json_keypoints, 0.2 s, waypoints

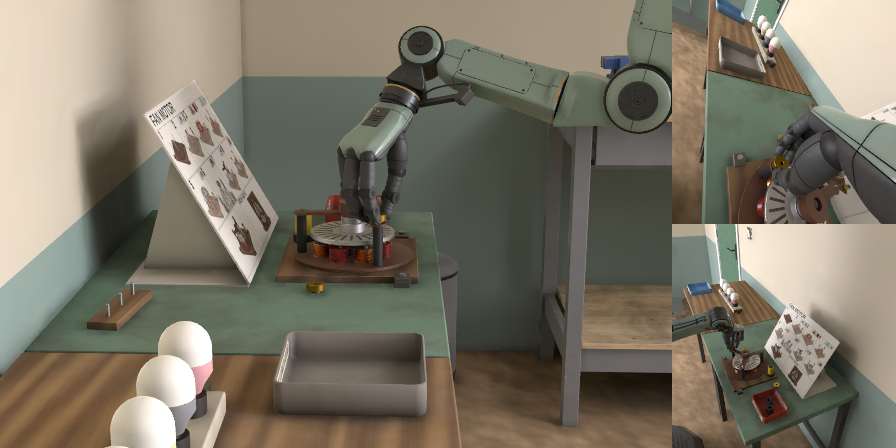R 528 -15 108, -1 0 -100, 69 72 0, 17, tips 18 37 148, 31 73 150, 8 73 149, -14 48 73. Base. Camera 529 1663 511, 4 -97 -25, -100 -4 -1
{"arm": {"points": [528.4, -15.7, 227.6, 515.0, -28.8, 107.6, 540.3, -2.2, 107.5], "thumb": [18.1, 37.0, 148.2], "index": [31.2, 73.1, 149.8], "middle": [8.3, 72.5, 149.2], "ring": [-13.8, 48.2, 73.2]}, "base": [0.0, 0.0, 0.000]}

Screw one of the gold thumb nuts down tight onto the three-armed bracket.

{"arm": {"points": [528.0, -15.5, 228.2, 518.0, -20.7, 108.2, 537.6, -9.7, 108.2], "thumb": [24.0, 73.1, 133.2], "index": [27.8, 55.8, 143.1], "middle": [7.3, 57.0, 141.6], "ring": [-13.8, 49.3, 70.2]}, "base": [0.0, 0.0, -0.001]}
